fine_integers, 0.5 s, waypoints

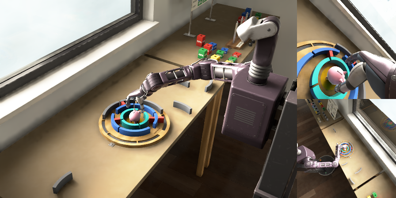R 584 -75 898, -1 -1 -100, 100 -3 -1, 67, tips 12 -1 104, 20 79 105, 5 79 105, -8 34 55, -18 32 50. Base. Camera -140 1015 1847, 42 -71 -56, -85 -53 3
58437,-7512,89781,22510,21829,-213,6677,1230,-58,10442,2009,7887,10518,547,7872,10493,-788,3357,5489,-1786,3207,4981,0,0,0

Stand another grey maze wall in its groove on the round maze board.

58181,-8307,90379,22519,21845,-222,4921,1231,1196,10441,2009,6584,10519,547,6674,10493,-789,3357,5443,-1778,3261,4981,6,-1,0
